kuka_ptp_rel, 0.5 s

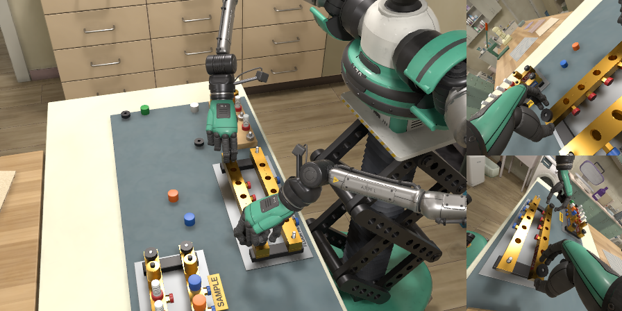R joints 115 53 -132 119 100 -27 -18, 404 -97 75, -1 -2 -100, 31 95 -2, 35, tips 15 21 125, 24 72 125, 6 72 126, -10 40 66, -21 39 59. L joints 75 74 -89 128 45 -52 52, 439 201 75, -1 0 -100, -96 28 0, 36, tips 15 -21 125, 24 -72 125, 6 -72 125, -10 -41 66, -22 -39 59. Torso joints 263. Base. Camera 746 889 945, -26 -72 -65, -94 34 0

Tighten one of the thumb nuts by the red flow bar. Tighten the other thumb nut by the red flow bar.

R: PTP_REL {A1 -18.45, A2 -8.48, A3 22.59, A4 -20.41, A5 21.76, A6 -36.15, A7 -60.14}
R: GRIP(32.2)
R: SET_thumb({thumb_x 0.3, thumb_y 3.2, thumb_z -0.2})
R: SET_index({index_x 0.0, index_y -2.1, index_z 0.0})
R: SET_middle({middle_x 0.0, middle_y -3.0, middle_z 0.0})
L: PTP_REL {A1 -2.58, A2 -16.65, A3 2.98, A4 -2.40, A5 -7.74, A6 -40.88, A7 49.70}
L: GRIP(33.3)
L: SET_thumb({thumb_x 0.1, thumb_y -2.9, thumb_z -1.0})
L: SET_index({index_x 0.0, index_y 1.1, index_z 0.2})
L: SET_middle({middle_x 0.0, middle_y 1.2, middle_z 0.0})
